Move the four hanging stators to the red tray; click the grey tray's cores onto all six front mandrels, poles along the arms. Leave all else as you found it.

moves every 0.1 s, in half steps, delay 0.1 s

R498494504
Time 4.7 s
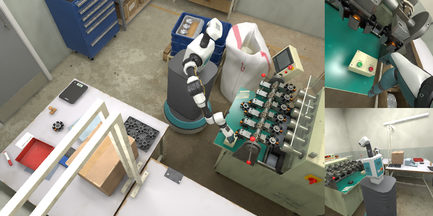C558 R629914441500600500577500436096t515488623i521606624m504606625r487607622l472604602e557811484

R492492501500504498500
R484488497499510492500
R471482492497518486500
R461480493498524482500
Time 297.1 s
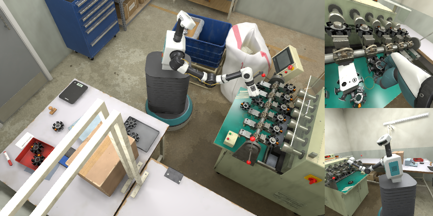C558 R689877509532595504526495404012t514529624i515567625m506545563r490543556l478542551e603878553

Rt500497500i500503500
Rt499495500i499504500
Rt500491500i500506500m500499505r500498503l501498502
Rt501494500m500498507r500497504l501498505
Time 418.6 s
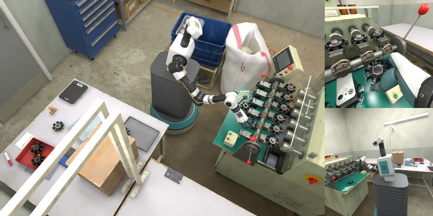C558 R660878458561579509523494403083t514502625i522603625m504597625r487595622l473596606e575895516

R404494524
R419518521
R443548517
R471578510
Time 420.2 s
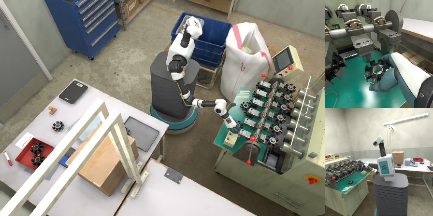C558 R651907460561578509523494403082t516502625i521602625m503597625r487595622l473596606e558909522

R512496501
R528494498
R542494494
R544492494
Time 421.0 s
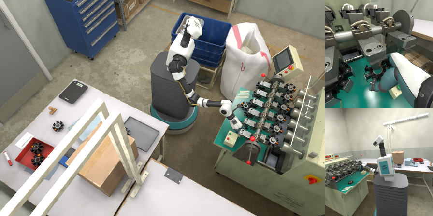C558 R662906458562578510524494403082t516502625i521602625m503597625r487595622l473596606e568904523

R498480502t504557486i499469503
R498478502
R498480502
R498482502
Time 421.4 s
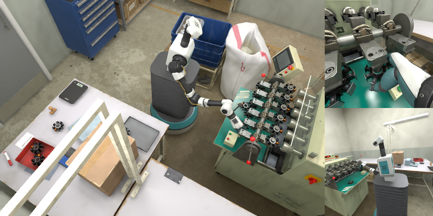C558 R662904458562578510524494403082t516502625i521602625m503597625r487595622l473596606e569903522

R498486502
hold
hold
hold
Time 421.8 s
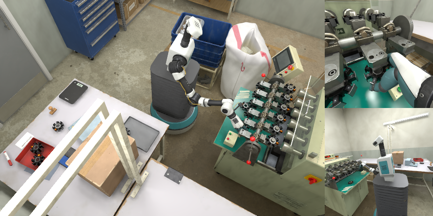C558 R663902458562578510524494403082t515502625i521602625m503597625r487595622l473596606e570903522

hold
R498484502
R498470502
R498458502
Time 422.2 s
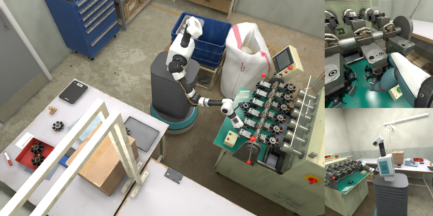C558 R663900458562578510524494403082t515502625i521602625m503597625r487595622l473596606e570902522

R496458502
R498460502500500502500
R498464502502500506500
R498464502502500506500
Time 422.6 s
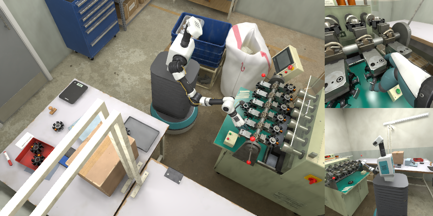C558 R663895458560579511524495403082t514502625i521602625m503597626r487595622l473596606e573900520

R496460502502500504500
R496460502t506558486i499467503m501482499
hold
R494464501498500498500
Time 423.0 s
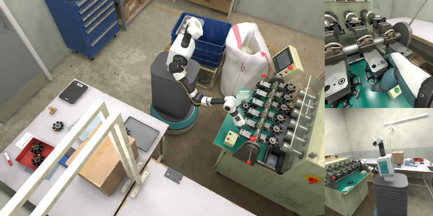C558 R663894458557581513524498403082t510503625i520602625m503598626r487595622l473596606e575898520

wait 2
R494476501496500494500
R492488501493500493500
R492500501493500493500
R494508501494500495500
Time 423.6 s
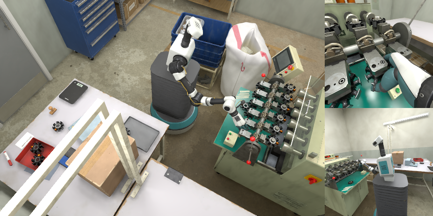C558 R663895458560579511524496403082t512503625i520602625m503598626r487595622l473596606e573900520

R494510501496500496500
R496508502
Rt502558485
hold
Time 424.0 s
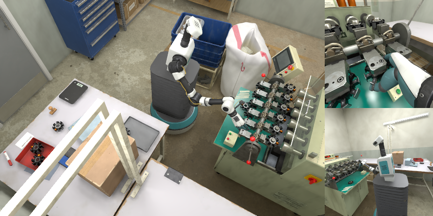C558 R663895458562578511524494403082t515503625i521602625m503598626r487595622l473596606e572900520

hold
R498502502t499531498i499483504m501491500
R498498502t500499500i500499500m500499500
Rt500498500i500501500m500502500r500502500l500502499
Rt500497500i500501500m500505500r500505500l500504498
R497498506t500493499m500508500r500509500l500506497
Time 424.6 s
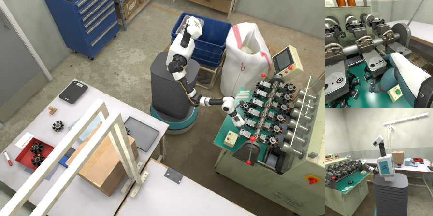C558 R663895457562578510524494403089t515498625i522606624m503599626r487596622l473597606e572900520

Rt500491499i499500500m500505500r500509500
Rl500503498
hold
Rm501501500l499501499
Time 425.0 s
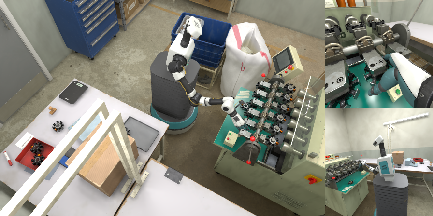C558 R662895458562578510524493403096t515489623i521607624m503605626r487606622l473602603e572901521

Ri499498501
Rl500499501
R498498502500502500500i499497501
R490506503500508500500l500500501
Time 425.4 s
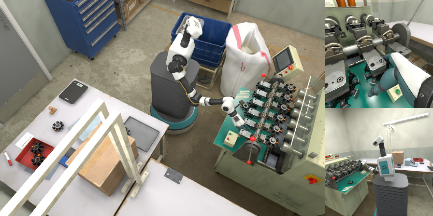C558 R662895458562578509523493403096t515489623i521607624m504605626r487606622l472603603e572901521

R480514504500516500500l500501499
R466520507500520500500
R456518508500520500500
R443512515i500497501
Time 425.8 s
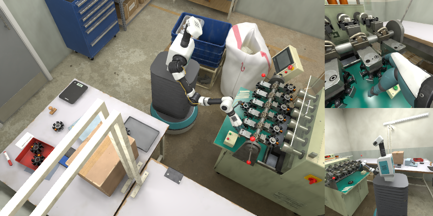C558 R657899458562578502512493401096t515489623i520605624m504605626r487606622l473601604e568905524

R435502519i500499500
R430498522500496500500
R432498522500494500500i500501500
R445496519
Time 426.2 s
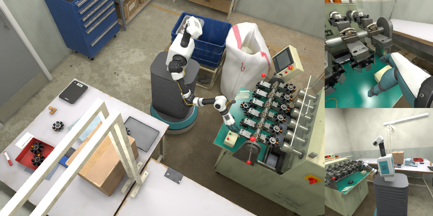C558 R644900461563578502512493401096t515489623i521604624m504605626r487606622l473600604e556911523

R461498515500496500500
R481496510
R492496505
hold
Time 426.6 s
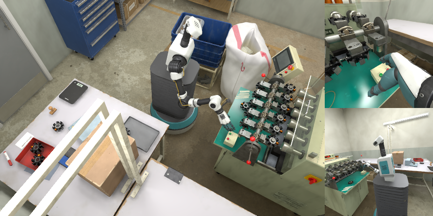C558 R638900463563578503513493401096t515489623i521605625m504605626r487606622l473600604e550912522

hold
Rm500499500
Ri499500500m499483499r500493501l499502499
Ri497501500m500455485r501462495l501482505
Rt500499500i495501499m501443461r502441473l505451496
Rm502460453r503446450l507439470
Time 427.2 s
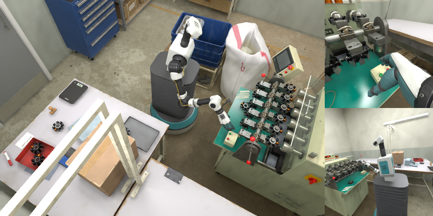C558 R638900463562578503514493401085t515489623i519605624m504572618r487580621l473590608e550912522

Rm502483465r503473454l505461452
Rl502487463
hold
Rm500500498r500500498l501500497
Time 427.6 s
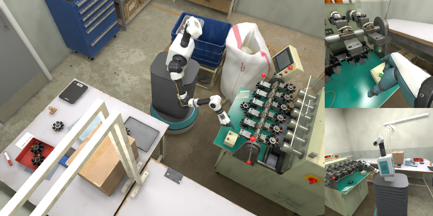C558 R638900463562578503514493401070t515488623i516603625m506543575r490540570l479538564e550912522

Rr500500498l501500498
Rr500500498
Rr500500498l500500498
Rr500500498
hold
Rr500501499l500501499
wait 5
R492488495500504504500t500510502i499494501
R481478484501508508500t500516502i499488501
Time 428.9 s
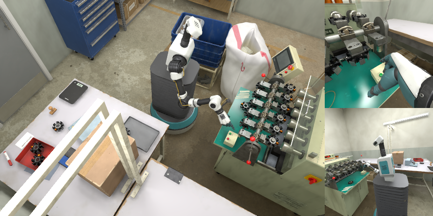C558 R638900463562578503513493401070t515488623i515603625m506544574r490540566l479539560e550912522

R467464471503514514500t500515501i500489500
R457456461503518518500t500510500
R450448454504522520500t500509499i500493499
R446446452504524522500t500511500i500489500
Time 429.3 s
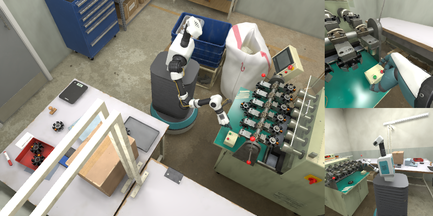C558 R631894456554584499504496400046t515505625i515589625m506544574r490540566l479539560e552906513

R446444450506524524500t500511500i500488500
R446444450506522524500t500505500i500495500
R450448454504522522500t501522496i502479496m500500498r500500498l500500498
R452452458504520520500t500502500i500497500m500500501r500500499l500499500
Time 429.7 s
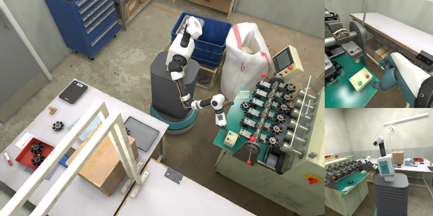C558 R620884446541591495488500401029t515516625i515578625m506544574r490540566l479539560e557897504

R463462469503516516500t500503500i500495500m500500501l500499500
R474472478503510512500t500492501i499508501r500500501l500500501
R487484491501506506500t500496500
hold
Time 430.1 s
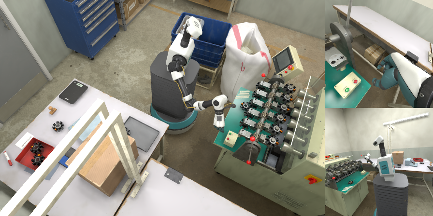C558 R613878439531595494479500402023t515521624i515573625m506544574r490540566l479539559e560891500

hold
hold
hold
B500500495
B499500486
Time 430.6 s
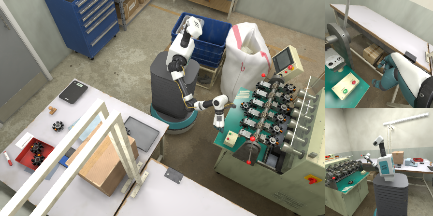C558 R613878439530595493478500403026t515519624i515575625m506544574r490540566l478539560e560891500

B499500475
B498501465
B498501456
B497501448
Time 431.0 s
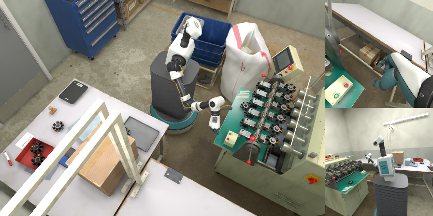C558 R599878434530595491470500405026t515519624i515575625m506544574r490540566l478539560e549891498

B497501439
B497502432
B497502426
B496501422
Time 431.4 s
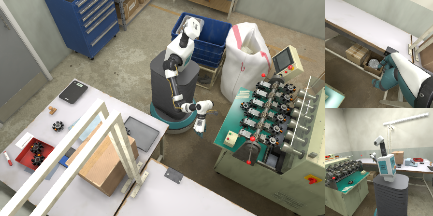C558 R567878426528595486454500411026t515519624i515575625m506544574r490540566l478539560e529891499

B496501417
B496502416
B496502416
B496502415
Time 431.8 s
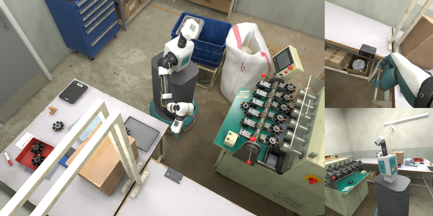C558 R523878425523595479434500425026t515519624i515575625m506544574r490540566l478539560e502891505

B496502418
B496502420
B497501426
B497501431
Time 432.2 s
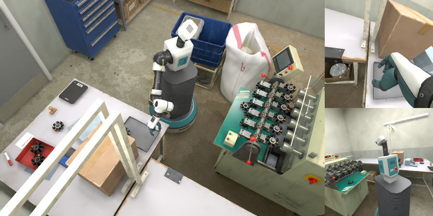C558 R481878435518595475418500442026t515519624i515575625m506544574r490540566l478539560e480891517

B497501436
B497501445
B498501454
B498501463
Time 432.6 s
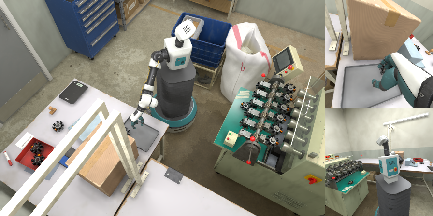C558 R451878448513595472410500457026t515519624i515575625m506544574r490540566l478539560e465891528

B499501473
B499500483
hold
hold
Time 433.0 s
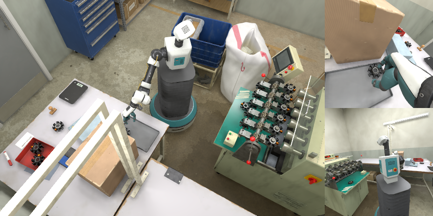C558 R440878454511595471407500464026t515519624i515575625m506544574r490540566l478539560e461891532

hold
hold
hold
hold
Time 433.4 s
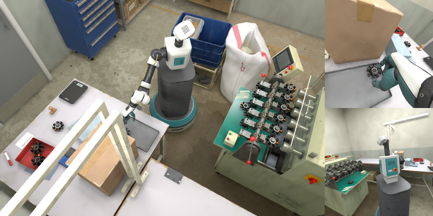C558 R440878454511595471407500464026t515519624i515575625m506544574r490540566l478539560e461891532

R494510501500494500500
R486528497500488500500
R473554494500480500500
R467568495500474500500
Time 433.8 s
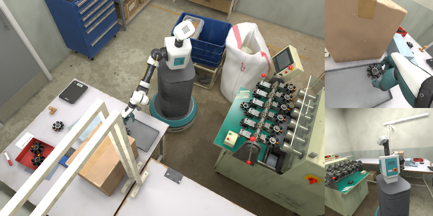C558 R437884453513595472410500457026t515519624i515575625m506544574r490540566l478539560e455893537

R467574495500472500500
R473570494498476500500
R486556497498484500500
R496540500
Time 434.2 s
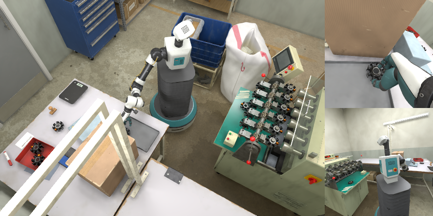C558 R432898452518595475418500443026t515519624i515575625m506544574r490540566l478539560e444894549

R502520502
hold
hold
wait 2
R500510502
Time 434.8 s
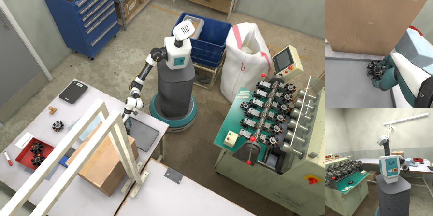C558 R432901452518595474418500442026t515519624i515575625m506544574r490540566l478539560e444895550

R500524502
R500532502
R500528500
R500524502
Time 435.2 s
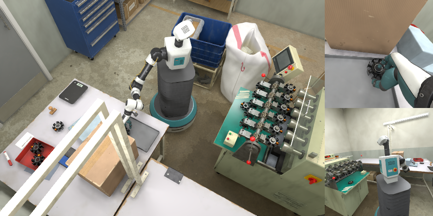C558 R432907452518595474418500442026t515519624i515575625m506544574r490540566l478539560e445897552

R502522502
R502512502
R502502502502502500500
hold
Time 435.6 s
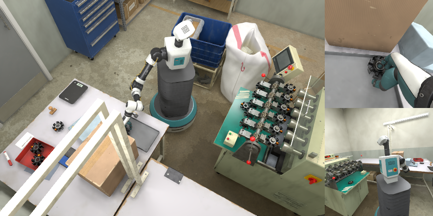C558 R432911452518595475418500443026t515519624i515575625m506544574r490540566l478539560e446899553

R502494502500500500500
hold
hold
Rt500512500i500489500
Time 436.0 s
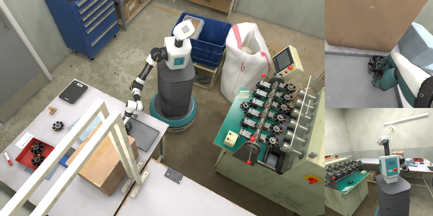C558 R432911452518595475418500443026t515519624i515575625m506544574r490540566l478539560e446898553

hold
Rt500512500i500489500
Rt500501499i500500499
Rt501511496i502488496m500500497r500500498l500500498
Rt502522492i504477492r500500497l501500497
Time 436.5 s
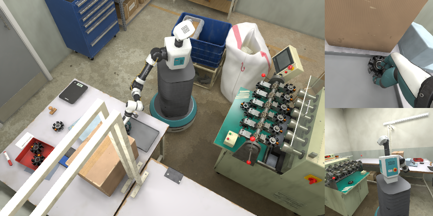C558 R432911452518595475418500443014t515526624i515568625m506544574r490540566l478539560e446898553

Rt503527490i504474490m500500497
Rm500500497r500500497l501501497
Rt503529489i504473489m500500497r500500497
Rm500500497l500500498
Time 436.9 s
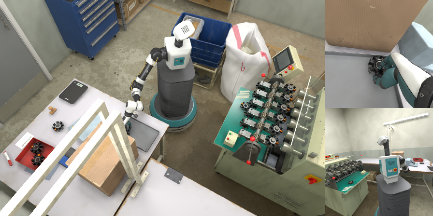C558 R432911452518595475418500443012t515528624i515566624m506544570r490540562l479540556e446899553

R500486502m500500497r500500497l500500498
R500472502
R500456502i505472489m500500497r500501497l500501498
R502446502
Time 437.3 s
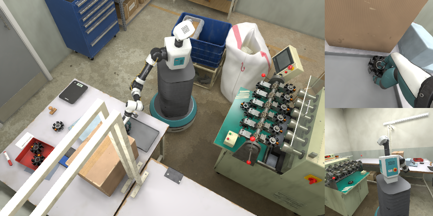C558 R432908452518595475418501443012t515528624i515566625m507544567r490540559l479540553e445897552

R502432504t503528490m500500497l500501498
R504416504500498502500m500501498r499501498
R515406509500490502500
R531410513500478500500
